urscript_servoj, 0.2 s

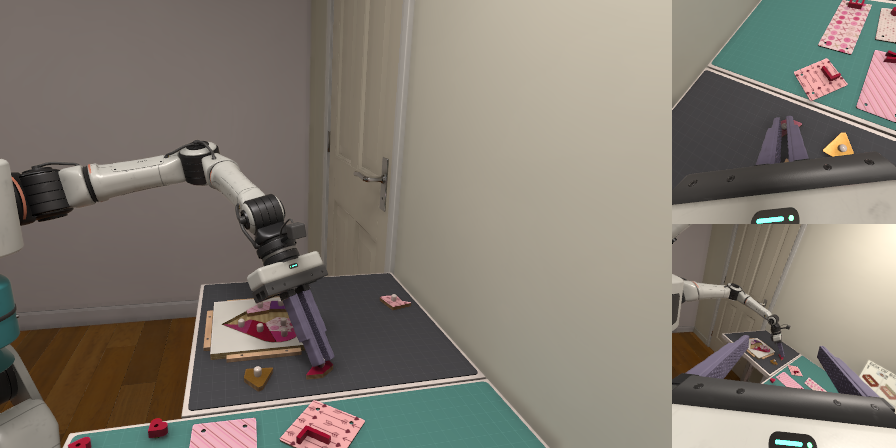R joints 43 31 17 121 -73 87 -27, 403 -157 319, 30 95 -7, 92 -27 27, 128. L joints 109 54 -116 85 -89 44 18, 660 316 28, 58 -16 -80, -27 -96 0, 11. Torso joints 206. Base. Camera 974 -218 435, -46 84 -28, 87 49 3
servoj([0.7496, 0.5401, 0.2915, 2.1032, -1.2793, 1.5262, -0.4748]) # right
rq_move(0) # right
servoj([1.8970, 0.9356, -2.0319, 1.4898, -1.5503, 0.7743, 0.3113]) # left
rq_move(234) # left
set_torso([0.206])
set_base([0.000, 0.000, 0.0000])

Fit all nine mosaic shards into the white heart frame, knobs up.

servoj([1.9056, 0.9382, -2.0288, 1.4949, -1.5486, 0.7844, 0.3124]) # left
rq_move(255) # left
